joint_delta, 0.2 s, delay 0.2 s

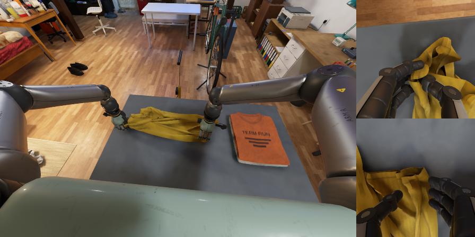R joints 92 23 -122 97 -59 -2 -7, 496 -122 69, 0 0 -100, -99 17 0, 45, tips 0 -32 145, 23 31 147, 0 31 147, -23 31 147. L joints 86 51 -123 81 -54 2 -69, 524 407 22, 0 0 -100, 98 -19 0, 1, tips 0 9 144, 23 5 143, 0 -9 149, -23 2 144. Torso joints 799. Base. Head 5 55. Camera 128 8 735, 57 5 -82, 9 -100 0

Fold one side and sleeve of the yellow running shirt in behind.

R472492489493521455501494t500504500i500497500m500497500r500497500 L499500500499501500500499t500483491i500501500m500517492r500504498
